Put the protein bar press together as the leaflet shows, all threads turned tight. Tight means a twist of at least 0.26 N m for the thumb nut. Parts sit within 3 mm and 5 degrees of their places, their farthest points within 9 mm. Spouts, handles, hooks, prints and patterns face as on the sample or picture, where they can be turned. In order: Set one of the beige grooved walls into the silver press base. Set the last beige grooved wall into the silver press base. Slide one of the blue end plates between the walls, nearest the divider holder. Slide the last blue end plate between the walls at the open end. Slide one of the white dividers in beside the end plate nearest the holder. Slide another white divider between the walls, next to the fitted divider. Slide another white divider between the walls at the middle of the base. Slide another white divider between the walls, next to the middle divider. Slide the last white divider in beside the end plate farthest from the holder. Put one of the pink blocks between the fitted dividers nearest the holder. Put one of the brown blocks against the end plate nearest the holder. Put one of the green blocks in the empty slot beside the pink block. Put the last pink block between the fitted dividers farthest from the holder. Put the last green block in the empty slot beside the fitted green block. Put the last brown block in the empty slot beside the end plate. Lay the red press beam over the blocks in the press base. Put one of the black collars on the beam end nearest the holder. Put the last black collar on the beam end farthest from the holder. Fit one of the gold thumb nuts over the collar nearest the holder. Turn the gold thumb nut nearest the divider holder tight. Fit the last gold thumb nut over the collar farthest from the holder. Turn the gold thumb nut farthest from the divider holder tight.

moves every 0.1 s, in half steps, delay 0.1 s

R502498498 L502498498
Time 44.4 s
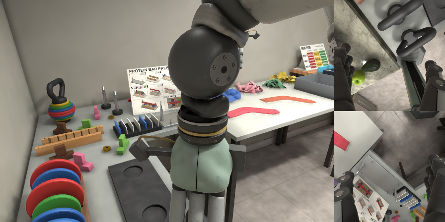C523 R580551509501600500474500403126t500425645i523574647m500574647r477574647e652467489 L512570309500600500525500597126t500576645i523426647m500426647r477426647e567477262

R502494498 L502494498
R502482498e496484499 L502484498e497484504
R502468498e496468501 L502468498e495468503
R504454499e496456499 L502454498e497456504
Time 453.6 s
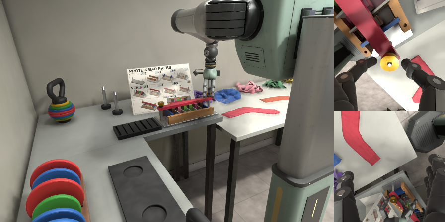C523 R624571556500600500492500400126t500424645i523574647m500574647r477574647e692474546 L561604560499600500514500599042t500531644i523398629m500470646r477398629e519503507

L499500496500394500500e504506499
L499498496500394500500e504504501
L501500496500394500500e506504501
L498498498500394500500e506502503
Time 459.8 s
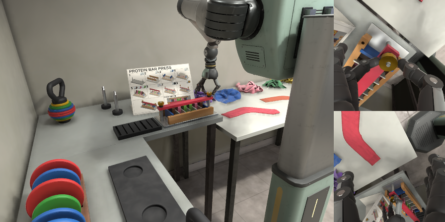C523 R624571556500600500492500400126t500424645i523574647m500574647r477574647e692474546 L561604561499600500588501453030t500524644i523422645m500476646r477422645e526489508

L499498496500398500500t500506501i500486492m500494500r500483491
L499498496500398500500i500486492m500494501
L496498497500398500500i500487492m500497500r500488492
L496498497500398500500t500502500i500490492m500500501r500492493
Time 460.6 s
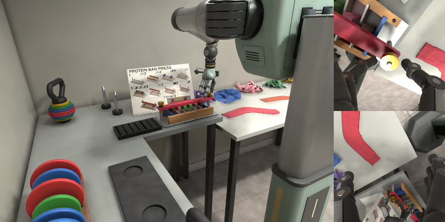C523 R624571556500600500492500400126t500424645i523574647m500574647r477574647e692474546 L561604560499600500551501586043t500531645i523402633m500470646r477398630e520502507

L498498498500398500500r500499499
L500496498500398500500e506502501
L499498496500398500500e506498503
L499498496500398500500e504498501
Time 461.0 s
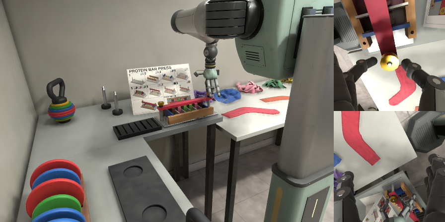C523 R624571556500600500492500400126t500424645i523574647m500574647r477574647e692474546 L561604561499600500477500597043t500531645i523403634m500471646r477398629e519504507

L499500496500400500500i500496496e506500503
L498498498500398500500e506504503
L500498498500398500500e506506501
L501498496500398500500e506502501
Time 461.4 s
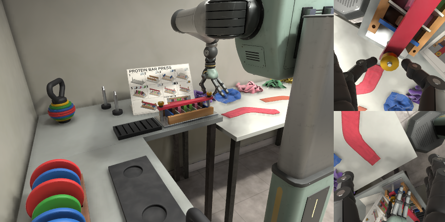C523 R624571556500600500492500400126t500424645i523574647m500574647r477574647e692474546 L561604561499600500416499554043t500531645i523403634m500471646r477397629e519504507

L499498496500398500500e504502501
L499498496500398500500t500499500i500495495m500501500e506496501
L499500496500400500500t500495500m500505500e506500501
L500496498500404500500t500492500m500508500e506504501
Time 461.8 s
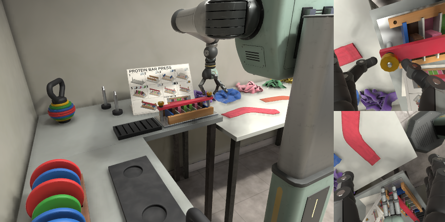C523 R624571556500600500492500400126t500424645i523574647m500574647r477574647e692474546 L561604560499600500402499481042t500531645i523403634m500471646r477397629e520503507

L498498498500420500500t500499500m500501500
L499498496500444500500t500491498i500496497m500513496r500503502
L499498496502488500500t500480493i500499499m500529488r500506505
L498498498502530500500t500470487i500502502m500542477r500506505
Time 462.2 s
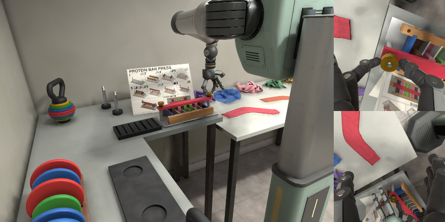C523 R624571556500600500492500400126t500424645i523574647m500574647r477574647e692474546 L561604560499600500423499436029t500525644i523401633m500478645r477399630e519505507

L498498498500564500500t500469485i500506505m500543474r500506505
L498496498500586500500t500468485i500506505m500543474r500506505
L498496500500596500500i500506505m500542475r500507505
L500496500500598498500t500469486i500505504m500541476r500507504
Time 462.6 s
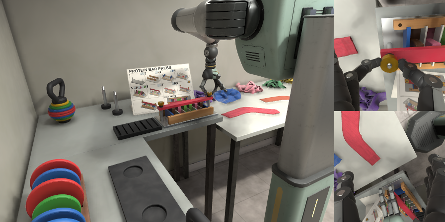C523 R624571556500600500492500400126t500424645i523574647m500574647r477574647e692474546 L561605560499600500402499480025t500523644i523406637m500480645r477406636e520503507

L500498498500598500500t500471486r500507504
L501496496502598500500t500472487m500540477r500507504e520470503
L501496496500596500500t500473487i500501501m500539478r500507504
L501498496500596500500t500473488m500539479r500507504
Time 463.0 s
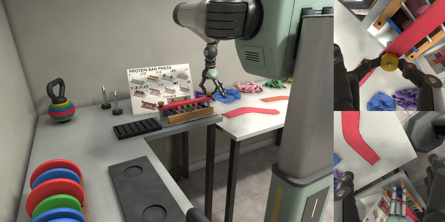C523 R623571556500600500492500400126t500424645i523574647m500574647r477574647e692474546 L561605561499600500413499550024t500522644i523412640m500480645r477415641e522497507

L501498496500598500500m500538479r500506503
L501498494500598500500
L501498494500600500500t500473488r500503501e506494501
L501498496500596500500e500512502
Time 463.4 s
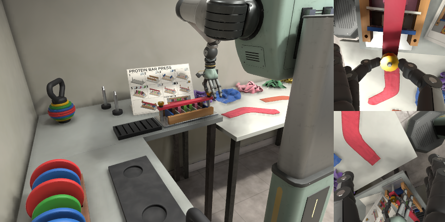C523 R624571556500600500492500400126t500424645i523574647m500574647r477574647e692474546 L562604561500600500466500594025t500523644i523411640m500480645r477421645e525491508

L491498495500578500500t500474488m500536480
L487498494502556500500t500476489m500534482
L478498499502530502500t500482492m500527486
Lt500486495m500521490
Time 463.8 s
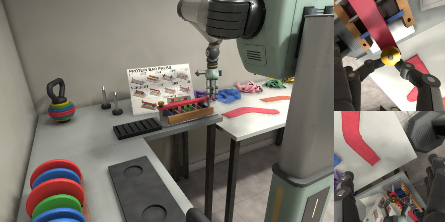C523 R624571556500600500492500400126t500424645i523574647m500574647r477574647e692474546 L564605560501600500517500598014t500518643i523411640m500486644r477423645e525491508

Lt500489496m500517492
Lt500491497m500515494
L475498503501502504500t500493497m500512495
L475498503502528502500t500493498m500511496e494506499
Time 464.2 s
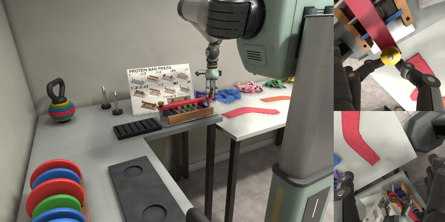C523 R624571556500600500492500400126t500424645i523574647m500574647r477574647e691474546 L564605560501600499520501598016t500519643i523411640m500485645r477423645e526491508

L475498503502556502500t500494498m500510496e496506499
L473498504502568502500e498504500
L475498506503566505500t500495498m500510496e498502500
L479498507504542503500t500493497m500512495e498502500
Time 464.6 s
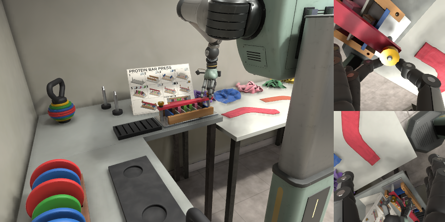C523 R624571556500600500492500400126t500424645i523574647m500574647r477574647e691474546 L563605559501600499558501582019t500520644i523411640m500483645r477423645e525492508

Lt500491497m500515494e502504500
Lt500490497m500516494
Lt500489496m500517493
Lt500490497m500513495
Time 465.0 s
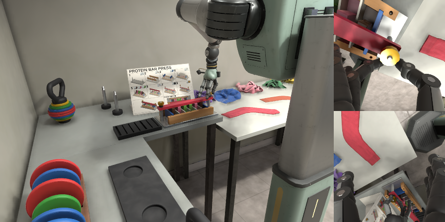C523 R624571556500600500492500400126t500424645i523574647m500574647r477574647e691474546 L563605558500600499568500574017t500519643i523411640m500484645r477423645e525492508

Lt500500502i500502501m500507499r500496498
Lt500522507i500506503m500489504r500488494
Lt500542506i500510505m500464507r500483491
L485500508502498502500t500550501i500512505m500449502r500482489
Lt500540495m500457497r500487491
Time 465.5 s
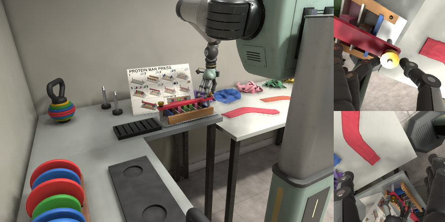C523 R624571556500600500492500400126t500424645i523574647m500574647r477574647e691474546 L561604560499600500567500574046t500535650i523417643m500471650r477412640e524492507

Lt500522495m500474495
Lt500511496m500489496r500496496
Lt500506498r500496496
L498498498t500502498i500502500m500500499
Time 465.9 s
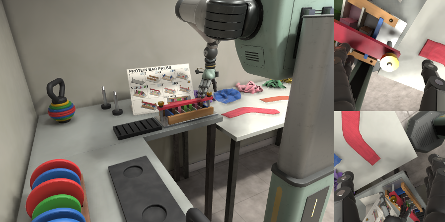C523 R624571556500600500492500400126t500424645i523574647m500574647r477574647e692474546 L561605560499600500567501574126t500572646i523426647m500428648r477401632e524492508

L500498498t500497499i500506500m500504500
L503498494500500498500t500493499i500508500m500508500
L505498491t500491500i500510500m500510500
L503498490500496498500t500490500i500510500m500510500
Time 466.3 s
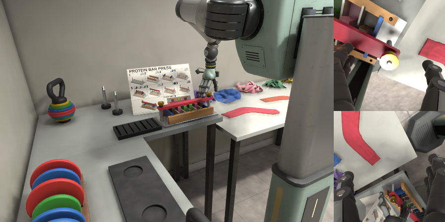C523 R624571556500600500492500400126t500424645i523574647m500574647r477574647e692474546 L562604560499600500567500574120t500570645i523432647m500432647r477401633e524492508

L503498494500472498500t500491500i500510500m500510500
L502498498500450500500i500511500m500510500
L500498500500462500500t500494500i500511500m500511500
L500498498500486500500t500494500i500511500m500511500
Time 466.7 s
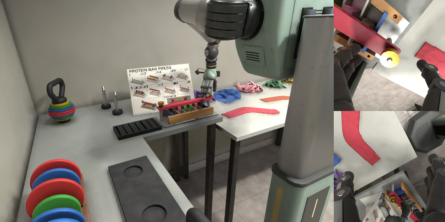C523 R624571556500600500492500400126t500424645i523574647m500574647r477574647e692474546 L563604559500600500551500586097t500560646i523444647m500444647r477401633e523493507

Lt500493500i500511500m500511500
Lt500492500i500511500m500511500
Lt500498500i500504500m500504500
Lt500498500i500505500m500505500
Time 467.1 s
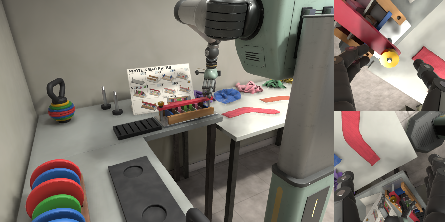C523 R624571556500600500492500400126t500424645i523574647m500574647r477574647e692474546 L563604560500600500546500589078t500553646i523458647m500457647r477401633e523494507

Lt500496500i500505500m500505500
Lt500494500
Lt500494500i500505500m500505500
Lt500495500i500505500m500505500
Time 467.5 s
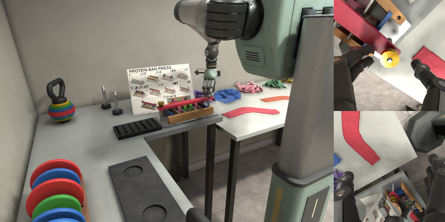C523 R624571556500600500492500400126t500424645i523574647m500574647r477574647e692474546 L563604560500600500546500589067t500549646i523464647m500463647r477401633e523494507

Lt500496499i500505499m500505499
Lt500496499i500506499m500506499
Lt500496500i500505500m500505500
Lt500495500i500504500m500504500
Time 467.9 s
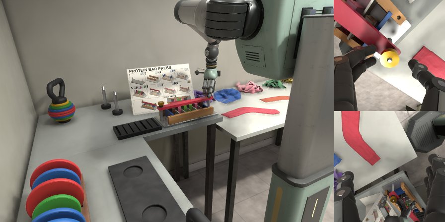C523 R624571556500600500492500400126t500424645i523574647m500574647r477574647e692474546 L563604560500600500546500589056t500544645i523470646m500470646r477401633e523494507

Lt500495500i500504500m500504500
Lt500495500i500505500m500505500
Lt500495500m500505500
Lt500495500i500505500m500505500
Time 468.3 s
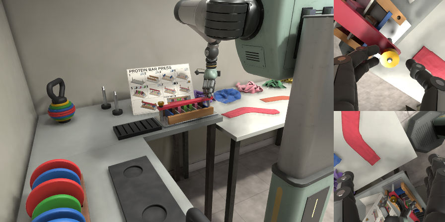C523 R624571556500600500492500400126t500424645i523574647m500574647r477574647e692474546 L563604560500600500546500589046t500539645i523475646m500475646r477401633e523494507

Lt500495500i500505500m500505500
Lt500495500i500505500m500505500
Lt500495500i500505500m500505500
Lt500495500i500505500m500499500
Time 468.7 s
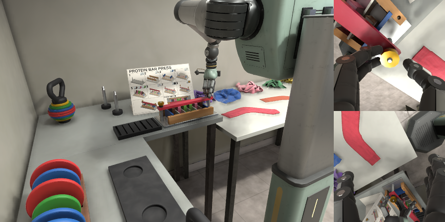C523 R624571556500600500492500400126t500424645i523574647m500574647r477574647e692474546 L563604560500600500546500589037t500534645i523480646m500479647r477401633e523494507

Lt500494500i500505500m500499500
Lt500494500i500499500
Lt500494500i500499500
Lt500494500
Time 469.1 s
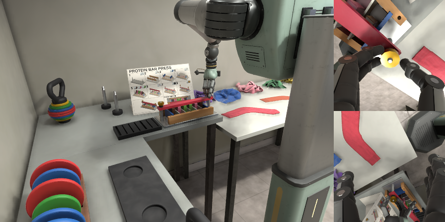C523 R624571556500600500492500400126t500424645i523574647m500574647r477574647e692474546 L563604560500600500546500589031t500527645i523481647m500478647r477401633e523494507

Lt500494500
Lt500494500
Lt500494500
Lt500494498i500506498m500505498r500497497
Lt500482492i500516494m500516495r500499499
Lt500472485i500525489m500524490r500502502
L497498495500504500500t500469483i500526488m500526489r500504503
